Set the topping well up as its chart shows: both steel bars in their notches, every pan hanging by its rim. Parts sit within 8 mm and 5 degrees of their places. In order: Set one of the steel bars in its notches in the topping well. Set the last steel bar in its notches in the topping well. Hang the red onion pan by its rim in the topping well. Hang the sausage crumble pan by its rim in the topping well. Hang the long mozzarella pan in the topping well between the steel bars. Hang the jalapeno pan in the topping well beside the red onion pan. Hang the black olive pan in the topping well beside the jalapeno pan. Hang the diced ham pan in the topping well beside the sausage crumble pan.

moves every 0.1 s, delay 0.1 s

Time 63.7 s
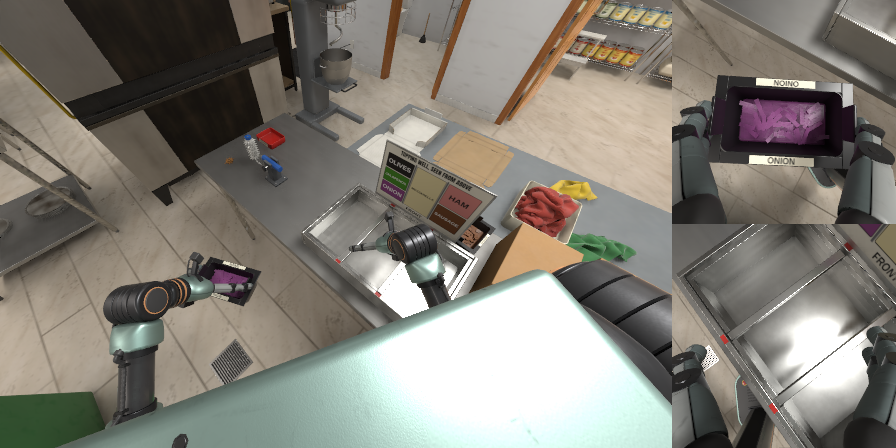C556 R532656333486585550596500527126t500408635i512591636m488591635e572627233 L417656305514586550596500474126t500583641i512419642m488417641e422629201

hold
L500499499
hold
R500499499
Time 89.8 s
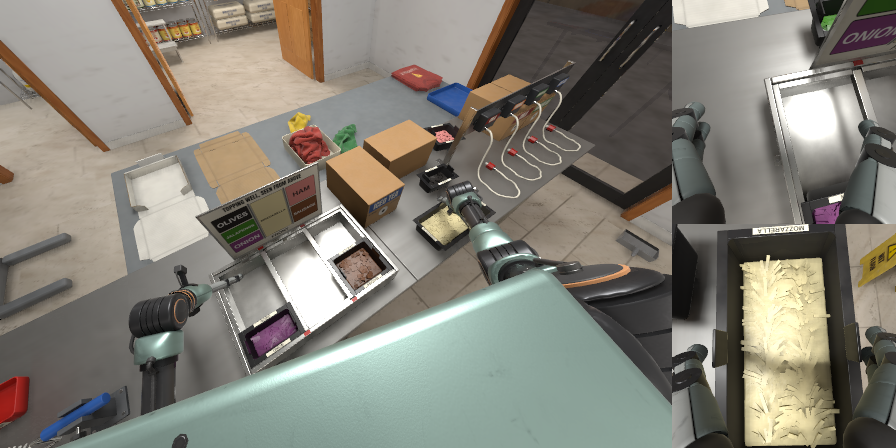C556 R622689386542586529556500417126t500413639i512586639m488587639e587612295 L404665303483584551595499532126t500589636i512412637m488412638e432629196

Rt500502501i500499500m500499500
Rt500507503i500497501m500494502
R500500500t500517506i500489504m500486505
Rt500524508i500483506m500481507
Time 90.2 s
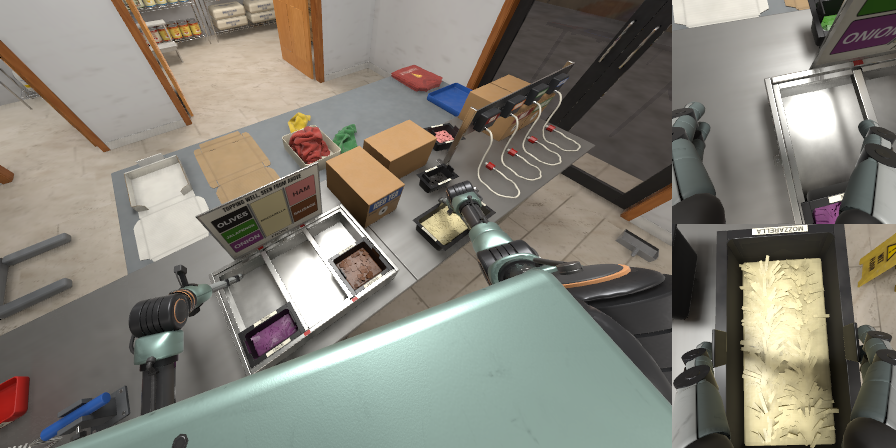C556 R622689387542586529556500417126t500419641i512583641m488584639e587612295 L404665303483584551595499532126t500589636i512412637m488412638e432630196

Ri500482506
Rt500522507i500480507m500480508
Rt500522508
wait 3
R499493499
R497486498500498499500
R492474496501494499500
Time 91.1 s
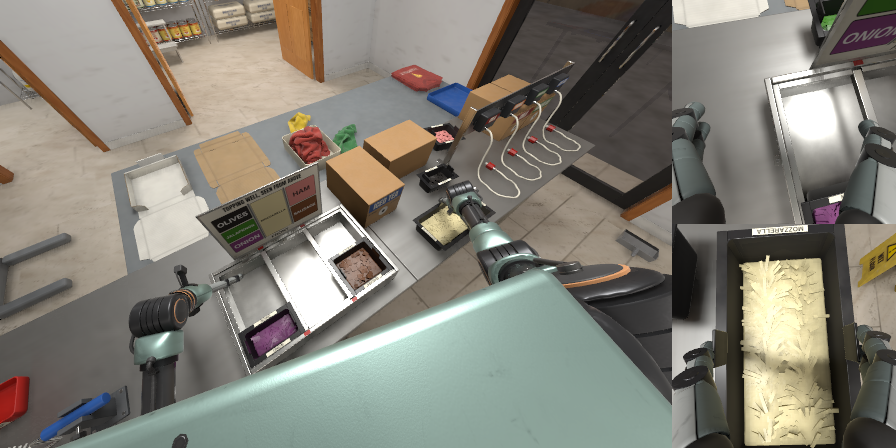C556 R621688386542586529557500418126t500418641i512581641m488583640e589612293 L404665303483584551595499532126t500589636i512412637m488412638e431629196

R486464493501490500500
R479454489501486500500
R474451487500484500500
R469453487500483500500
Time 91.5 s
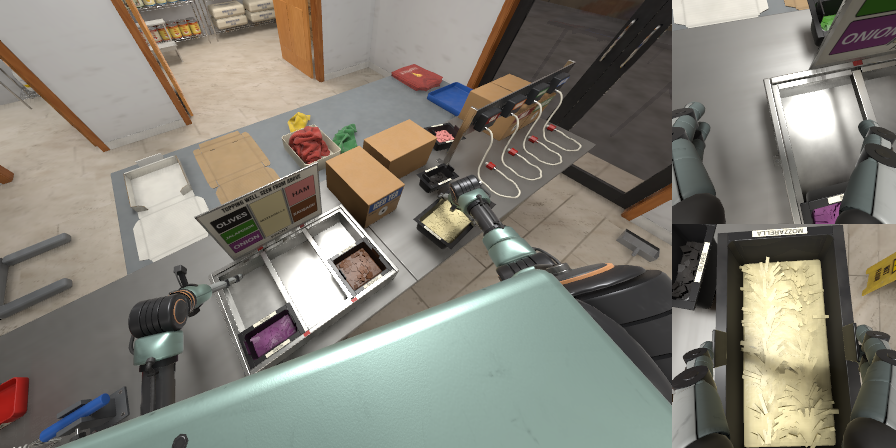C556 R613671383536585537571500430126t500418641i512581641m488583640e601609282 L403665302483584551595499532126t500589636i512412637m488412638e431629196

R465457488500482500500
R462461487500483500500
R459463487500483500500
R458465485500482500500
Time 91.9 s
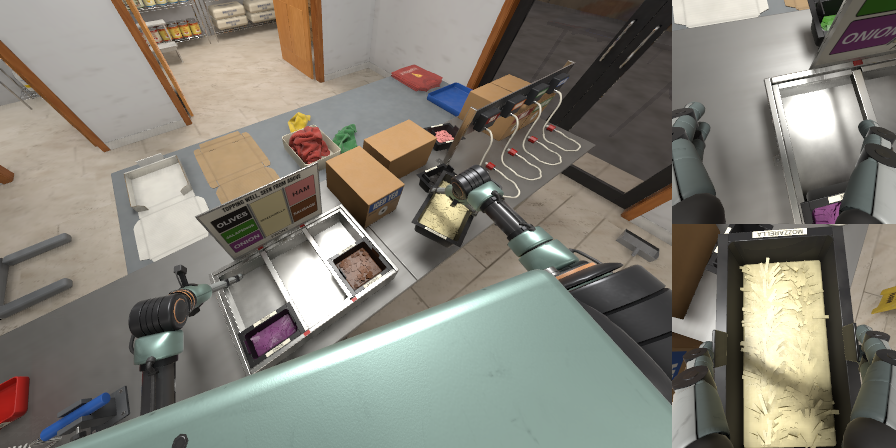C556 R600657378527585544585500447126t500418641i512581641m488583640e611602277 L403665303483584551595499532126t500589636i512412637m488412638e431629196

R457467482500482500500
R457471479500482501500
R458476477500482501500
R458479475500482500500
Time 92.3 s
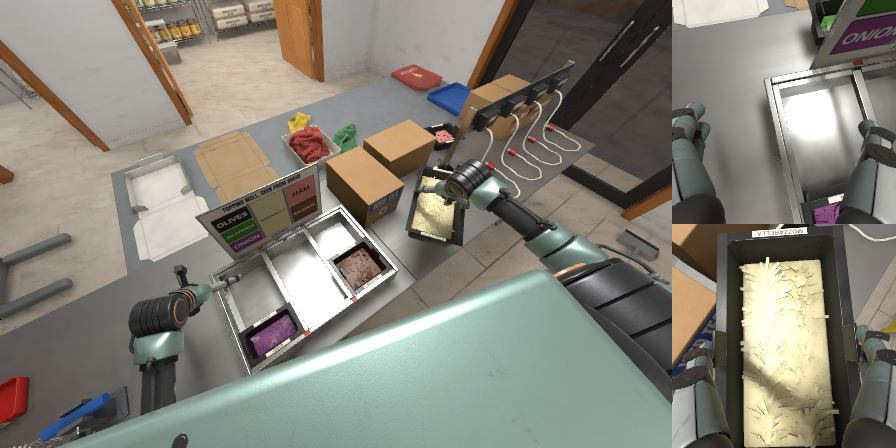C556 R581646371514585550596500472126t500418641i512581641m488583640e618593275 L404665303483584551595499532126t500589636i512412637m488412638e431629196

R459482475500482500500
R458483475500481500500
R459484475500482500500
R460484477500483501500
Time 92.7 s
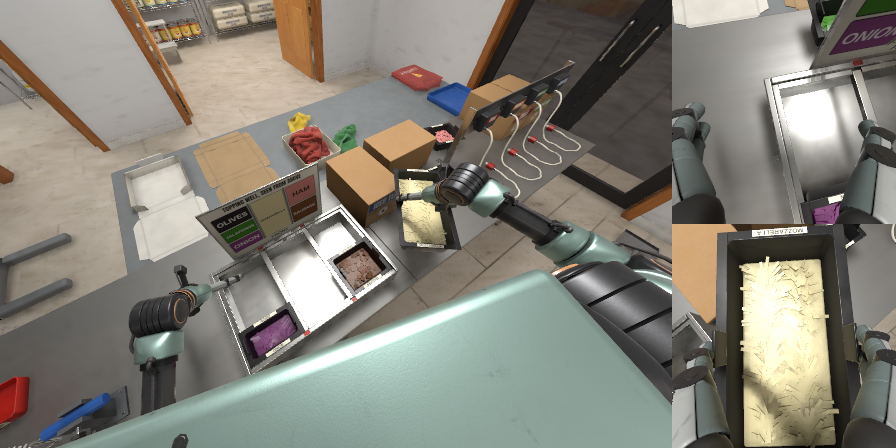C556 R564639361501585552600500499126t500418641i512581641m488583640e619592274 L404665303483584551595499532126t500589636i512412637m488412638e431629196

R461484481500483501500
R469486487500486500500
R478489492500491500500
R489493496500496500500
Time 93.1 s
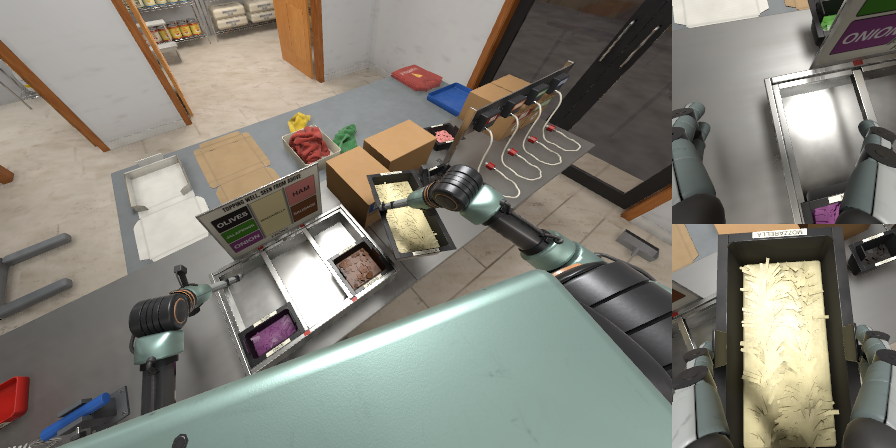C556 R550634355489585551598500520126t500418641i512581641m488583640e612602273 L404665303483584551595499532126t500589636i512412637m488412638e432630196

hold
hold
hold
hold
